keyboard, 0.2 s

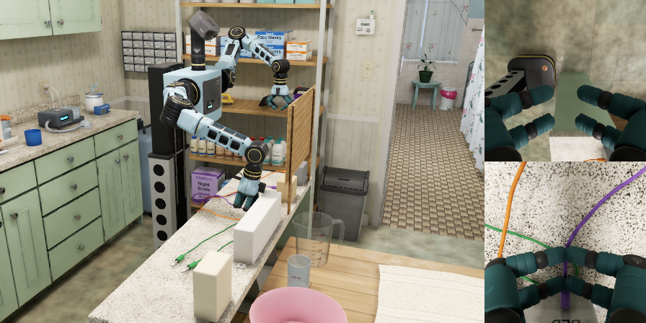R 11 669 1404, -19 98 6, 33 0 94, 0, tips 19 -4 109, 19 7 109, -19 6 108, -19 -6 108. L 188 507 2218, 0 100 0, 94 0 -34, 22, tips 19 19 109, 19 -19 109, -19 -19 109, -19 19 109. Base. Camera 1563, 0 33 94, 100 -1 0

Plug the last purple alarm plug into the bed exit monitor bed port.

R> d8 s3 L> a1 x1
